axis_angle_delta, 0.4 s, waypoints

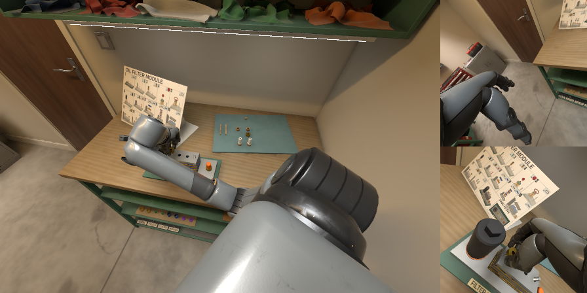R 538 -247 132, 0 0 -100, 60 -80 0, 18, tips 17 27 124, 25 61 125, 6 62 125, -13 41 61. L 542 272 254, 0 0 -100, -100 0 0, 96, tips 17 13 122, 29 -106 123, 6 -107 125, -18 -107 121. Base. Head -48 48. Camera 103 -59 624, 45 -50 -74, -74 -67 0

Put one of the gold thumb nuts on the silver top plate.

right position: 0.0 0.0 -0.3; gripper: 0.3; thumb: 0.0 0.3 -0.1; index: 0.0 -0.1 0.0; middle: 0.0 -0.2 -0.1; ring: 0.0 -0.1 0.2
left position: 0.0 0.0 0.0
base: 0.0 0.0 0.0
